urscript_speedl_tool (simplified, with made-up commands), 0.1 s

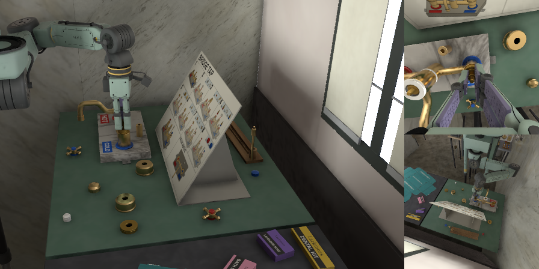R -213 595 1207, 1 100 0, 8 0 -100, 11. Base. Camera 1456, 1 46 89, 100 -2 0

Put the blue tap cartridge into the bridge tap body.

speedl(in_tool([0.000, 0.000, 0.000, 0.00, 0.02, 0.00]), a=5)
rq_move(209)
set_base([0.000, 0.000, 0.00])
